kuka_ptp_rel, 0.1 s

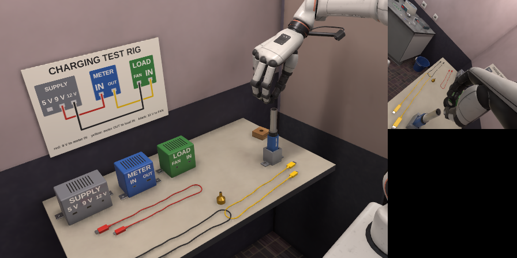R joints 27 1 97 8 113 -151, 502 -38 252, 16 13 -98, 12 98 15, 29, tips 21 41 176, 34 91 178, 9 92 178, -14 61 80, -31 59 72. Torso joints 364. Camera -73 775 689, 66 -57 -48, -68 -73 -8

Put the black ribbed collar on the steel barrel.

PTP_REL {A1 0.32, A2 0.63, A3 0.39, A4 -0.45, A5 0.56, A6 -2.66}
GRIP(14.4)
